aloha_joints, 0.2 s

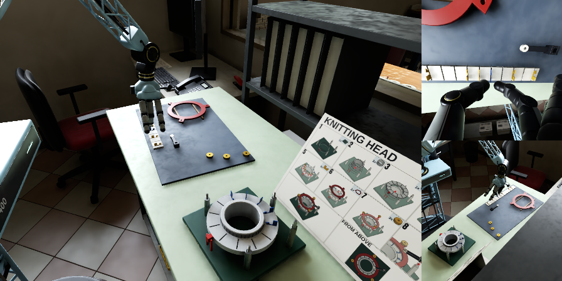R joints -60 46 -16 99 17 45 119, 494 484 67, -9 -11 -99, 11 -99 10, 8, tips 0 -17 176, 30 125 157, 0 14 178, -30 125 157. Torso joints 580. Base. Camera 476 -516 632, 23 79 -57, 96 -28 0
[-1.048, 0.810, -0.285, 1.732, 0.289, 0.783, 2.081, 0.05, 0.000, -0.017, 0.176, 0.030, 0.125, 0.157, 0.000, 0.014, 0.178, -0.030, 0.125, 0.157, 0.580, 0.000, 0.000, 0.000]

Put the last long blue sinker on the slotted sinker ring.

[-1.043, 0.811, -0.281, 1.736, 0.292, 0.774, 2.072, 0.05, 0.000, -0.016, 0.176, 0.030, 0.125, 0.157, 0.000, 0.014, 0.177, -0.030, 0.125, 0.156, 0.580, 0.000, 0.000, 0.000]
